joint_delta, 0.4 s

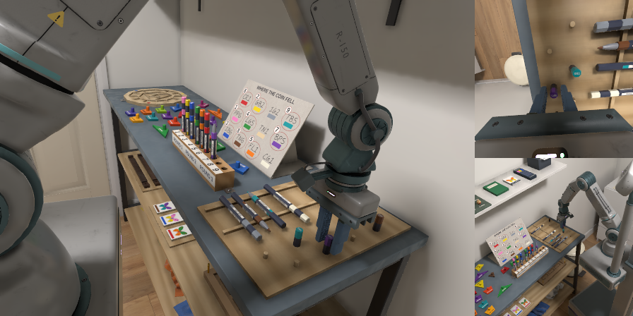R joints -18 36 -14 114 16 32 -18, 521 56 35, 0 0 -100, -18 98 0, 26. Torso joints 518. Base. Camera 202 -280 391, 33 84 -43, 94 -33 7

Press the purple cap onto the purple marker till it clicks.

R498500498499501502504474 B500500500
